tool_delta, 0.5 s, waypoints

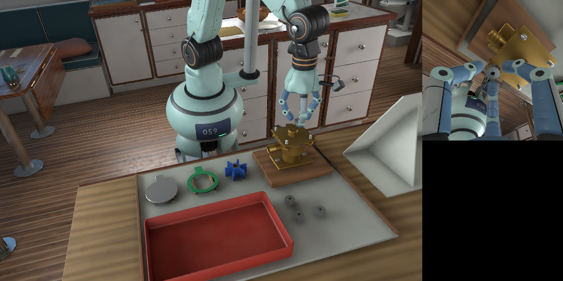R 208 448 736, 1 100 1, -92 1 -39, 33, tips 0 -25 146, 21 12 146, -21 12 147. Base. Camera 593, -5 56 82, 100 8 0

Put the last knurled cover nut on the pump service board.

R500500507500500588501t500500500i501500500m500500500 B500500500
